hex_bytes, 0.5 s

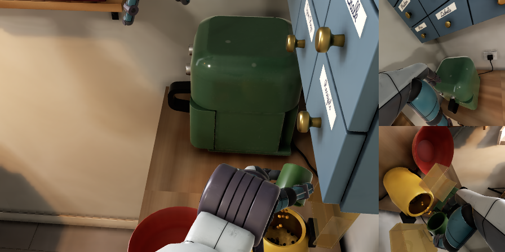R 168 593 468, 81 38 45, -59 54 60, 49, tips 21 24 153, 29 95 154, 5 91 154. L -74 428 822, 0 100 0, -77 0 -64, 119, tips 21 13 152, 30 -130 154, 6 -130 154. Camera 879, -1 69 73, 100 1 0

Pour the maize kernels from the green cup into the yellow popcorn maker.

82A8037EE7ED74E8DDB72800800800800800800800800800800800800800800800000800800800800800800800800800
